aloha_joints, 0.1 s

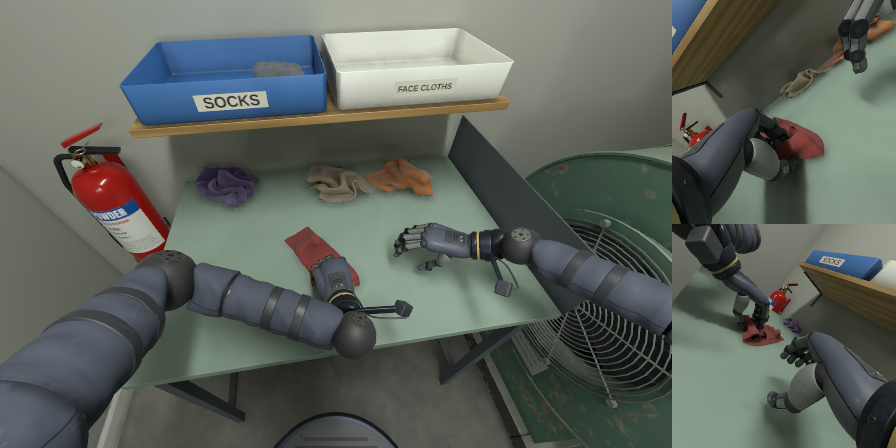R joints 43 62 -68 96 -39 35 92, 496 -178 853, 17 47 -87, 28 82 50, 56, tips 15 11 124, 21 82 125, 4 82 125, -12 83 122, -27 85 109. L joints 59 11 -107 107 -4 -110 113, 466 -2 823, 45 10 -89, -86 -21 -46, 20, tips 16 -28 124, 21 -64 126, 4 -63 126, -13 -62 122, -27 -66 109. Torso joints 690. Base. Head 0 49. Camera 127 0 1399, 66 0 -75, 0 -100 0
[1.025, 0.189, -1.871, 1.872, -0.078, -1.916, 1.970, 0.21, 0.016, -0.028, 0.124, 0.021, -0.064, 0.126, 0.004, -0.063, 0.126, -0.013, -0.062, 0.122, -0.027, -0.066, 0.109, 0.755, 1.076, -1.183, 1.671, -0.678, 0.619, 1.608, 0.58, 0.015, 0.011, 0.124, 0.021, 0.082, 0.125, 0.004, 0.082, 0.125, -0.012, 0.083, 0.122, -0.027, 0.085, 0.109, 0.690, 0.000, 0.000, 0.000, 0.000, 0.849]

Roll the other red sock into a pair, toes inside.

[1.030, 0.167, -1.929, 1.840, -0.137, -1.941, 2.004, 0.13, 0.015, -0.031, 0.125, 0.021, -0.058, 0.126, 0.004, -0.057, 0.126, -0.013, -0.055, 0.121, -0.027, -0.061, 0.109, 0.755, 1.074, -1.183, 1.668, -0.678, 0.620, 1.608, 0.58, 0.015, 0.012, 0.124, 0.021, 0.082, 0.125, 0.004, 0.083, 0.125, -0.012, 0.083, 0.122, -0.027, 0.085, 0.109, 0.690, 0.000, 0.000, 0.000, 0.002, 0.846]
